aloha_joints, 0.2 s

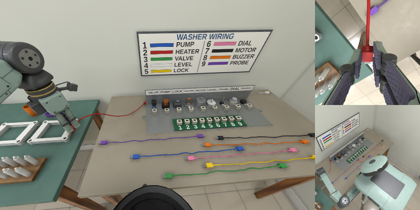R joints -100 107 69 107 67 104 23, 542 294 207, 0 0 -100, -59 -81 0, 17. Torso joints 600. Base. Head -5 42. Camera 239 -7 553, 74 -6 -67, -9 -100 0
[-1.750, 1.871, 1.205, 1.874, 1.164, 1.811, 0.401, 0.14, 0.600, 0.000, 0.000, 0.000, -0.087, 0.732]

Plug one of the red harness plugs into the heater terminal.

[-1.750, 1.872, 1.204, 1.875, 1.164, 1.811, 0.400, 0.00, 0.600, -0.006, -0.014, 0.000, -0.089, 0.732]
